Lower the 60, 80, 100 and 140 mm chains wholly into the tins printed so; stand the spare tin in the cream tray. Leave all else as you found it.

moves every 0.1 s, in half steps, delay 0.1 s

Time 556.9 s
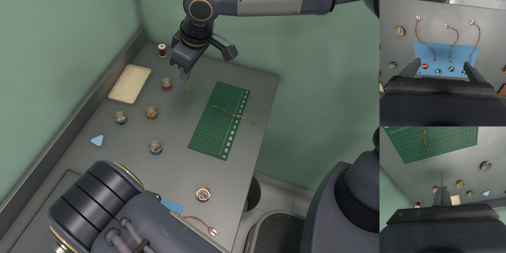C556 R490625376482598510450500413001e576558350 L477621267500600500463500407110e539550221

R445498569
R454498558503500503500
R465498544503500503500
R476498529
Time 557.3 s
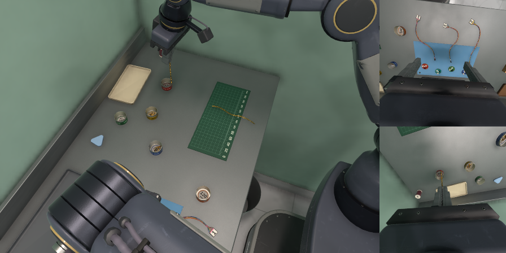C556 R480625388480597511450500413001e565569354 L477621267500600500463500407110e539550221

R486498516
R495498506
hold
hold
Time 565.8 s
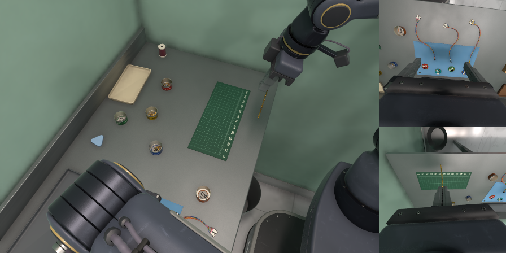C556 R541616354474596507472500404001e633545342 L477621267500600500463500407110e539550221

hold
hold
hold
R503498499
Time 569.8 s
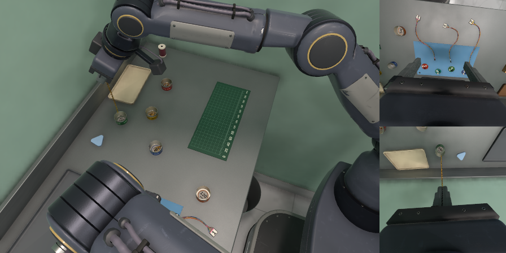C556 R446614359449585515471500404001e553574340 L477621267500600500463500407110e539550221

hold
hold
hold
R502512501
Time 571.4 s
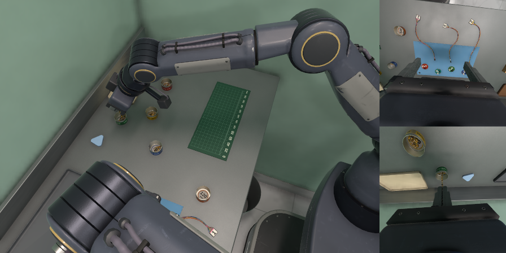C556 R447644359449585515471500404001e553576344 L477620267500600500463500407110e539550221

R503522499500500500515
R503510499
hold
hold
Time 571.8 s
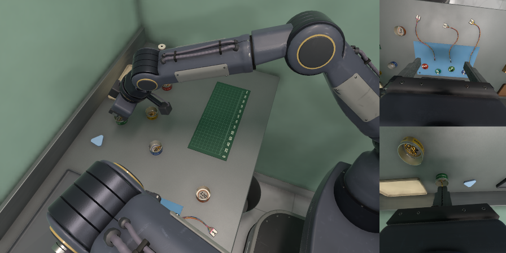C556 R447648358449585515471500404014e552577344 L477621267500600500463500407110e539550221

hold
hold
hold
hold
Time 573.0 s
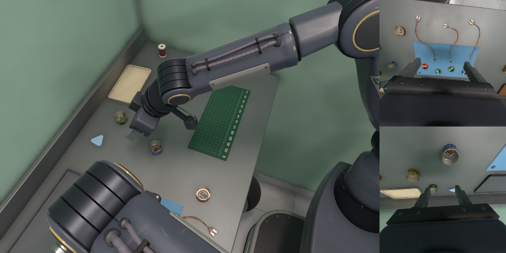C556 R466641339450586515472500404062e567559336 L477621267500600500463500407110e539550221

R578496423
R577498425500500496500
R577502427497500497500
R577504427497500497500
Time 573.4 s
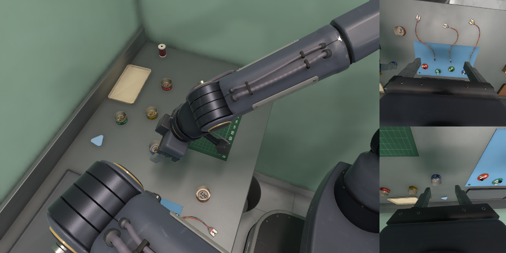C556 R483641323452587514472500404062e578551329 L477621267500600500463500407110e539550221

R577506425
R577510425500500496500
R569512434
R557514447e519490482
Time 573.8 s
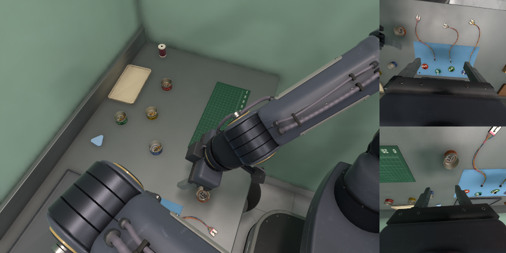C556 R500643307454588514471500404062e586546322 L477621267500600500463500407110e539550221

R541514462
R527512475499500497500
R515508487
hold
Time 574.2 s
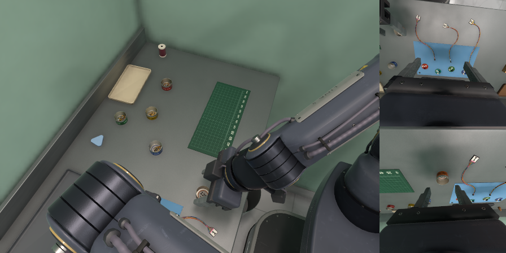C556 R505645302455588514471500404062e587545320 L477621267500600500463500407110e539550221

hold
hold
R500510500
R499522502
R501526503
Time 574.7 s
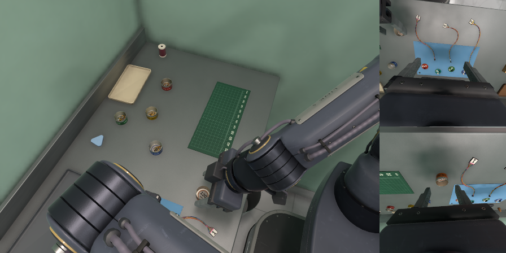C556 R505647302455588513472500404062e586546319 L477621267500600500463500407110e539550221

R502524501
R503518499
R500510500
R502504501
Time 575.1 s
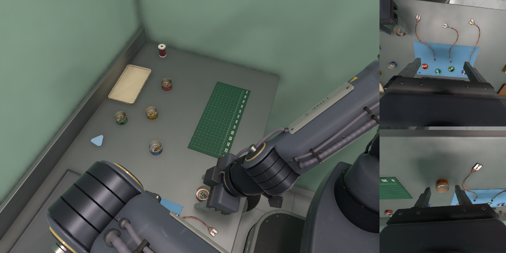C556 R504652302455588513472500404062e583547317 L477621267500600500463500407110e539550221

hold
hold
R502498501500500500468
hold
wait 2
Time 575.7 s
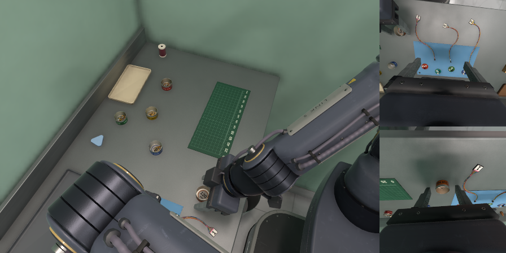C556 R504652302455588513472500404056e583547317 L477621267500600500463500407110e539550221

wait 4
R502500501500500500495
hold
hold
hold
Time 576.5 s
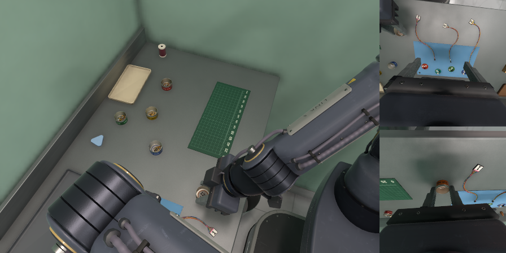C556 R504652302455588513472500404034e583547317 L477621267500600500463500407110e539550221

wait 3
R496486509
R489470519
R477460536
R467458553
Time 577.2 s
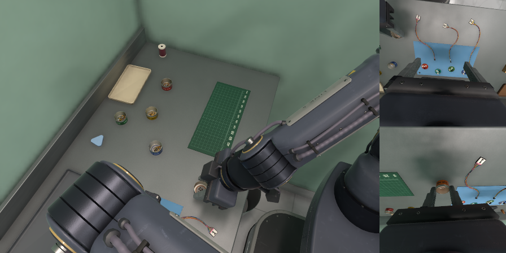C556 R501646308455589513471500404034e585546321 L477621267500600500463500407110e539550221

R455462570
R449466580
R446474586
R445482587
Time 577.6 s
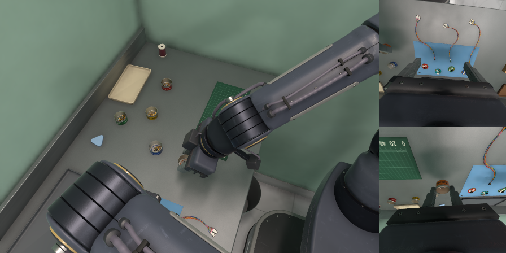C556 R491640323456589513472500404034e583548331 L477621267500600500463500407110e539550221

R446488586501500503500
R443490588
R444496587
R445498587
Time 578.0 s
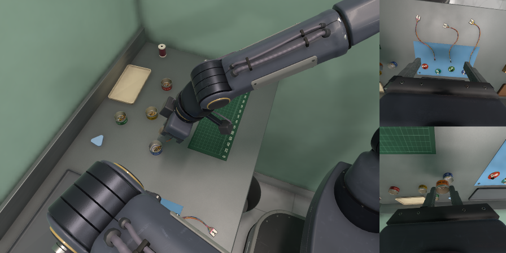C556 R478639341455588513472500404034e576554339 L477621267500600500463500407110e539550221

R445500587
R443502588
R444506587
R446508586
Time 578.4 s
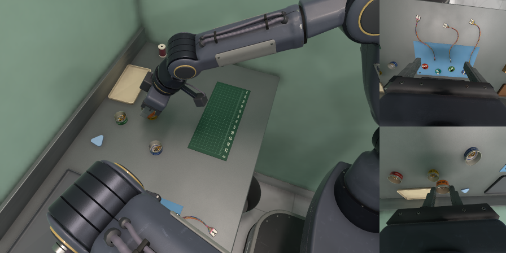C556 R466640360455588513472500404034e567563347 L477621267500600500463500407110e539550221

R446510586
R446512586
R452512577
R459512563
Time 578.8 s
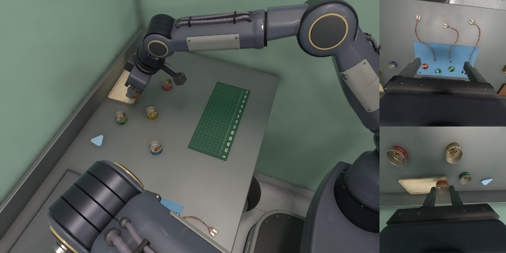C556 R455643378455588513472500404034e557577353 L477621267500600500463500407110e539550221

R471510544
R483508528
R493502515
hold
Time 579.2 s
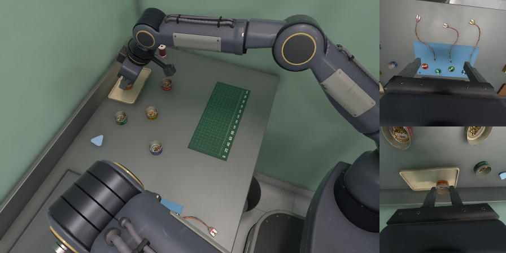C556 R450645385455588513472500404034e552586355 L477621267500600500463500407110e539550220

R501498498
hold
hold
R503510499
R503522499
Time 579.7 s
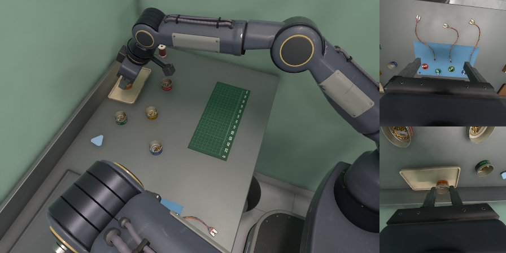C556 R450646385455588514472500404034e551587355 L477621267500600500463500407110e539550221

R503528499
R501522498
R503516499
R503510499500502500514
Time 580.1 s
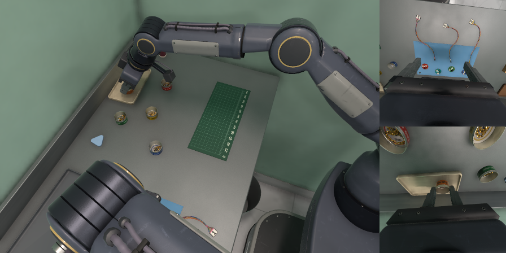C556 R450651385455588514471500404034e551588355 L477621267500600500463500407110e539550221

hold
hold
hold
hold
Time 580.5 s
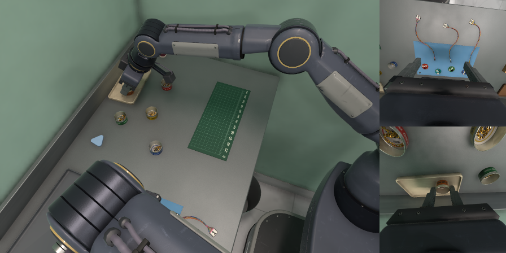C556 R450651385455588514471500404048e551588355 L477621267500600500463500407110e539550221

hold
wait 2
R503484497499500497500
R506468492497500492500
R511450481496498489500
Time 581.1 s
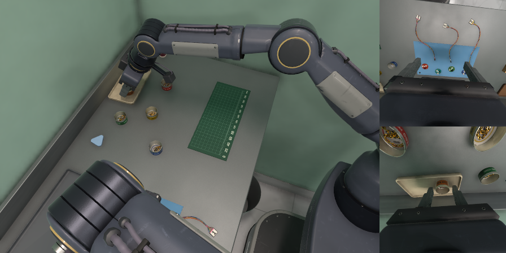C556 R450648384457589513471500404048e550588354 L477621267500600500463500407110e539550221

R518440469496498485540
R527442449495500482540
R534454434495500482540
R535464432495500482540
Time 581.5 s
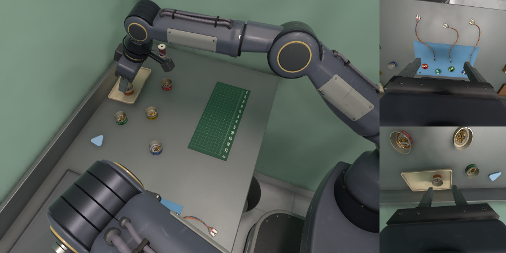C556 R454638376466594510471500404051e550584349 L477621267500600500463500407110e539550221

R531470441496500485540
R521478457496500489538
R516482474499500493500
R510490487
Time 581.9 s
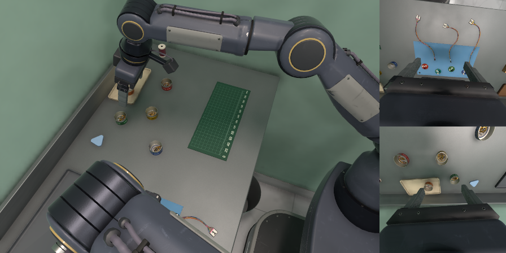C556 R459632365475597507471500404108e551580345 L477621267500600500463500407110e539550221

hold
hold
hold
hold
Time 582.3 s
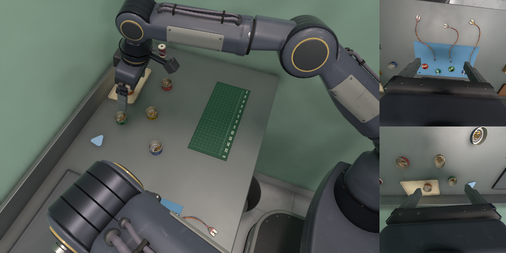C556 R460632364476597507471500404110e551580345 L477621267500600500463500407110e539550221

hold
hold
hold
hold
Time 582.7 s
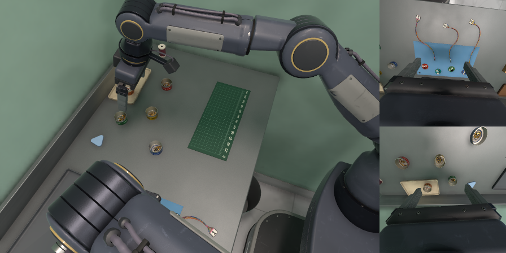C556 R460632364476597507471500404110e551580345 L477621267500600500463500407110e539550221

hold
hold
hold
hold
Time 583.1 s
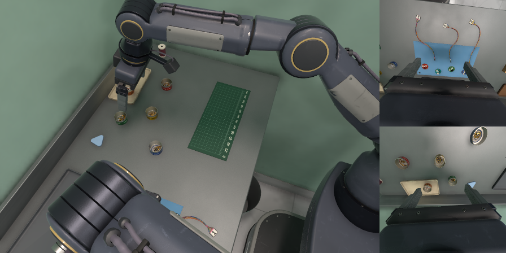C556 R460632364476597507471500404110e551580345 L477621267500600500463500407110e539550221

done
